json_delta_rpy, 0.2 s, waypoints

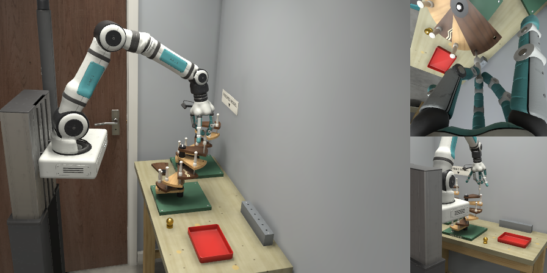R 594 188 349, 19 -4 -98, 98 -4 19, 7, tips 0 -10 146, 100 -33 140, 8 9 147, -6 10 146, -97 -32 142. Base. Camera 409 -1472 1017, 10 92 -38, 99 -8 7

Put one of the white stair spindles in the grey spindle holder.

{"arm": {"position": {"x": 7.0, "y": -3.3, "z": 25.1}, "rotation": {"roll": -0.5, "pitch": -0.1, "yaw": 0.7}, "grip": 0.08, "thumb": {"thumb_x": 0.0, "thumb_y": 26.3, "thumb_z": -20.6}, "index": {"index_x": -0.2, "index_y": 0.1, "index_z": 0.5}, "middle": {"middle_x": -16.1, "middle_y": -20.4, "middle_z": -18.4}, "ring": {"ring_x": 13.8, "ring_y": -20.0, "ring_z": -17.2}, "little": {"little_x": -2.5, "little_y": -0.9, "little_z": -2.1}}, "base": {"forward": 0.0, "left": 0.1, "turn_left": 0.0}}
